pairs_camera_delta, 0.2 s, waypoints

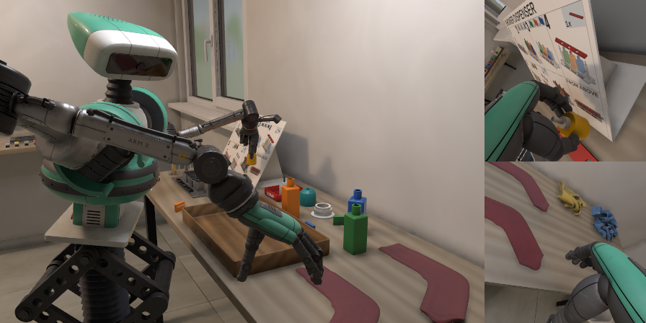R 59 184 734, 2 97 24, 100 -4 6, 96, tips 15 -12 123, 21 106 124, 4 106 125, -13 107 122, -28 104 102. L 39 -30 1788, -7 95 30, -6 29 -95, 33, tips 15 -24 124, 24 -72 125, 6 -72 125, -10 -42 56, -22 -42 51. Base. Camera 556, -2 -97 -25

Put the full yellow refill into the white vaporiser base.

R: position x=+0 y=+0 z=+0 rotation rx=+0.1 ry=+0.0 rz=+0.0 | L: position x=+36 y=+11 z=-47 rotation rx=-0.3 ry=+2.7 rz=+0.4 grip=-15 thumb thumb_x=+1 thumb_y=-11 thumb_z=-3 index index_x=+0 index_y=+5 index_z=-1 middle middle_x=+0 middle_y=+7 middle_z=-2 ring ring_x=+0 ring_y=+1 ring_z=+0 little little_x=+1 little_y=+1 little_z=+0 | base forward=+0 left=+0 turn_left=+0.0
